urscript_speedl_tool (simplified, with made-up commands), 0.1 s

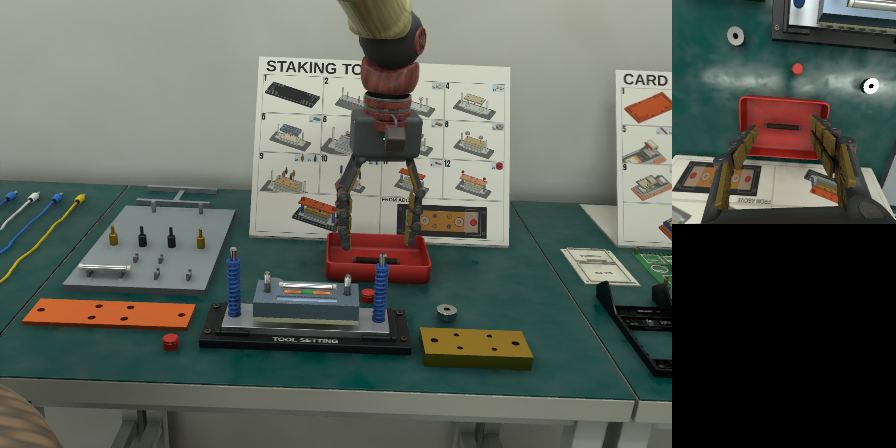R 77 388 890, 0 100 1, -99 0 -12, 83. Camera 1246, 2 39 92, 100 -4 0

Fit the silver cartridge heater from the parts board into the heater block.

speedl(in_tool([0.008, 0.173, -0.073, 0.00, 0.00, 0.00]), a=5)
rq_move(95)
